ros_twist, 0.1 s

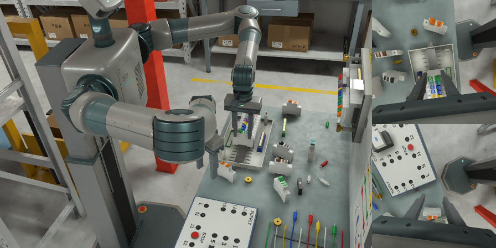R 404 -146 113, -1 0 -100, -82 58 1, 58. L 497 88 89, -1 0 -100, -100 9 1, 44. Base. Camera 624 -988 977, -25 76 -61, 97 24 -9

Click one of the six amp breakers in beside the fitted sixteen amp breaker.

right_twist: {linear: {x: 0.000, y: 0.000, z: 0.000}, angular: {x: 0.00, y: 0.00, z: 0.00}}
right_gripper: {position: 0.058}
left_twist: {linear: {x: 0.013, y: 0.028, z: -0.060}, angular: {x: 0.00, y: 0.00, z: 0.00}}
left_gripper: {position: 0.031}
cmd_vel: {linear: {x: 0.000, y: 0.000}, angular: {z: 0.00}}
